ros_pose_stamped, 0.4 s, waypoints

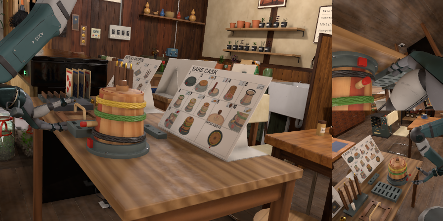R 309 188 113, 94 34 4, -17 56 -81, 96, tips 15 -12 123, 21 106 124, 4 106 125. Base. Camera 360 -691 323, 26 94 -20, 96 -25 9
pose: {position: {x: 0.3090, y: 0.1877, z: 0.1133}, orientation: {x: -0.415, y: 0.553, z: -0.212, w: 0.691}}
gripper: {position: 0.0960}
thumb: {thumb_x: 0.0150, thumb_y: -0.0119, thumb_z: 0.1230}
index: {index_x: 0.0210, index_y: 0.1060, index_z: 0.1240}
middle: {middle_x: 0.0037, middle_y: 0.1057, middle_z: 0.1254}
base: {forward: 0.0000, left: 0.0000, turn_left: 0.000}

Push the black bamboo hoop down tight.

pose: {position: {x: 0.2914, y: 0.1944, z: 0.1370}, orientation: {x: -0.493, y: 0.478, z: -0.224, w: 0.692}}
thumb: {thumb_x: 0.0149, thumb_y: -0.0115, thumb_z: 0.1235}
index: {index_x: 0.0208, index_y: 0.1052, index_z: 0.1239}
middle: {middle_x: 0.0037, middle_y: 0.1059, middle_z: 0.1253}
